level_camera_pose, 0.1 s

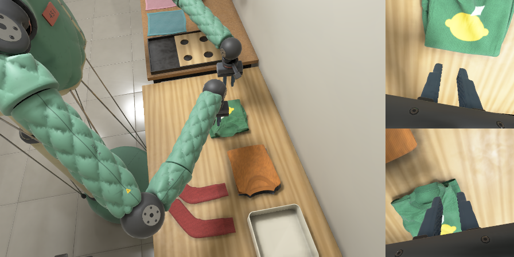R 34 931 647, 0 100 0, -100 0 -7, 24. L 112 922 866, 0 100 0, -100 0 -7, 24. Base. Camera 1073, -5 83 56, 100 6 0
R508733412500600500400500493024 L528731466500600500400500493024 B500500500

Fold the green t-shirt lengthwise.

R508733413501600501400501492052 L524731465501600500400501493050
